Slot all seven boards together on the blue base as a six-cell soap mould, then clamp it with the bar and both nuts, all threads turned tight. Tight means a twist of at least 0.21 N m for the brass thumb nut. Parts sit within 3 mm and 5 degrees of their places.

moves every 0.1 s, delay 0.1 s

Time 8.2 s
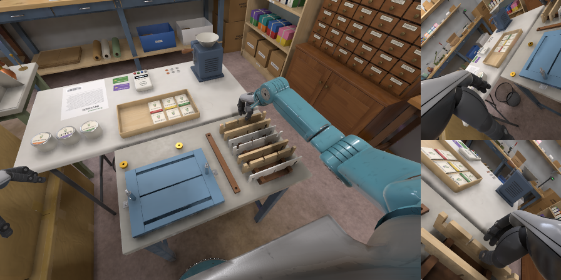C552 R537633389500600500463500593020t515529624i524565626m506564625e580586303 L397599282499600500503500400096t515512623i521394624m504394625e401597203

R500516500
R500509500
R500503500
hold
hold
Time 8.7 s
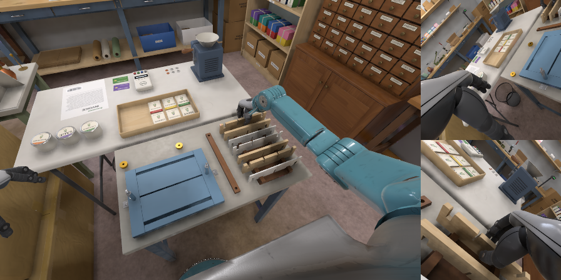C552 R537641389500600500463500593020t515529624i524565626m506564625e579588302 L397599282499600500503500400096t515512623i521394624m504394625e401597203

Rt500503500i500496500m500497500
Rt500505500i500494500m500495500
Ri500494500m500495500
Rt500504500i500494500m500495500
Rt500504500i500494500m500495500
Rt500504500i500493500m500495500
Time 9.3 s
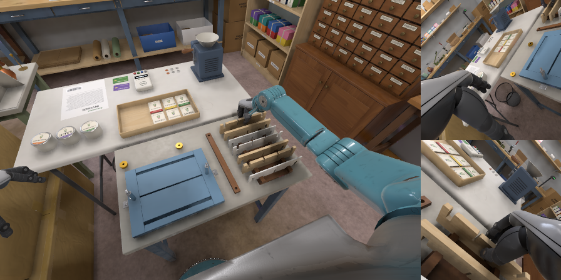C552 R537641389500600500463500593008t515534624i524558626m506558626e579588302 L397599282499600500503500400096t515512623i521394624m504394625e401597203

Rt500501499i500497499m500499499
Rt500507498i499496498m500498498
Rt501513495i498494497m500496497
Rt502517494i498492496m500494497
hold
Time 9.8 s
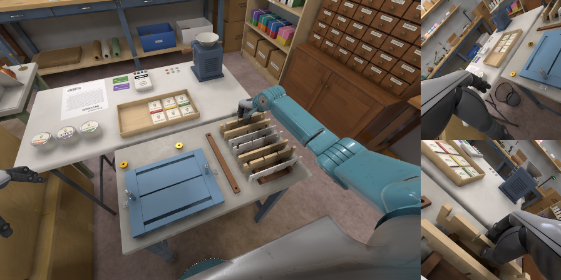C552 R537641389500600500463500593005t515535624i524556626m506556625e579588302 L397599282499600500503500400096t515512623i521394624m504394625e401597203

Rm499493497
Rt501514495i498491497
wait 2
R500493500
R500484500
R500474500
